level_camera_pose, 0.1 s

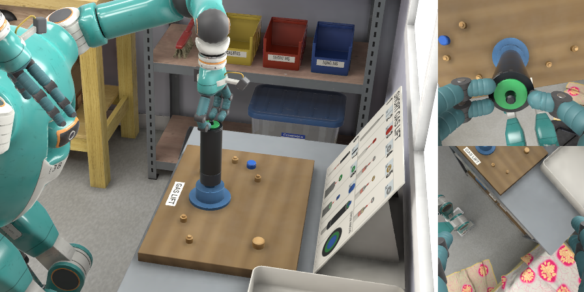R -289 600 1114, 40 90 17, 62 -13 -77, 126, tips 0 -75 146, 12 74 147, -12 74 147. L 3 812 1420, 1 100 -1, -43 0 -90, 31, tips 0 25 130, 12 -23 131, -12 -24 131. Base. Camera 1040, 1 52 85, 100 -2 0
R428650529540590517562487423126t500500500i500500500m500500500 L501703605501600499457500410031t500500500i500500500m500500500 B500500500

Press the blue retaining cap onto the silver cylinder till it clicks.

L501703605501600499457500410036t500502500i500497500m500498500
